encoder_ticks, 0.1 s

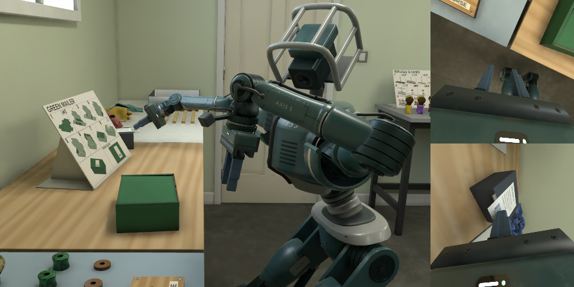R joints 100 83 -104 44 135 -41 -149, 504 -764 91, 84 -12 -52, 53 6 84, 0. L joints 138 68 -108 124 111 -97 55, 357 279 171, 18 0 -98, 0 -100 0, 36. Torso joints 270. Base. Camera 597 1174 481, -22 -95 -23, -97 22 2
3185,2992,863,2551,3587,1580,358,0,3618,2826,823,3455,3312,942,2669,36,270,0,0,2048

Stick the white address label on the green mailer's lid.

3188,2997,864,2558,3583,1584,361,0,3618,2826,823,3455,3312,943,2668,36,270,0,0,2047
